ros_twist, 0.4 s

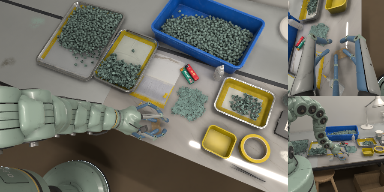R 493 -378 30, 37 -57 -73, -40 62 -68, 50, tips 0 -31 191, 30 -10 191, 19 26 192, -18 25 192, -29 -10 192. Camera 307 -460 808, 32 22 -92, 39 -92 -8

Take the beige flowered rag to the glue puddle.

twist: {linear: {x: 0.008, y: -0.020, z: -0.001}, angular: {x: 0.00, y: 0.00, z: 0.00}}
gripper: {position: 0.054}
thumb: {thumb_x: 0.000, thumb_y: 0.000, thumb_z: 0.000}
index: {index_x: 0.000, index_y: 0.000, index_z: 0.000}
middle: {middle_x: 0.000, middle_y: 0.000, middle_z: 0.000}
ring: {ring_x: 0.000, ring_y: 0.000, ring_z: -0.003}
little: {little_x: 0.000, little_y: 0.000, little_z: 0.000}
